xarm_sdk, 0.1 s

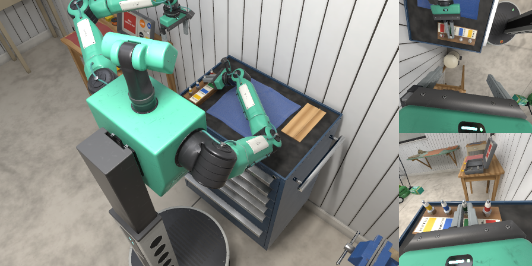R 578 257 1026, -17 90 -41, 98 19 0, 11. L 488 336 1284, -1 0 -100, -100 1 1, 110. Base. Camera -299 -613 2175, 41 46 -79, 68 -73 -7
right.set_servo_cartesian([578.0, 257.1, 1026.4, 179.4, -66.0, 101.5])
right.set_gripper_position(85)
left.set_servo_cartesian([487.9, 335.7, 1283.7, 179.7, 0.2, -90.4])
left.set_gripper_position(850)
base.move(0.0, 0.0, 0.0)

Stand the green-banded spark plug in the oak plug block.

right.set_servo_cartesian([578.1, 256.9, 1026.1, 179.5, -66.0, 101.5])
right.set_gripper_position(216)
left.set_servo_cartesian([487.9, 335.8, 1283.6, 179.7, 0.3, -90.4])
base.move(0.0, 0.1, 0.0)
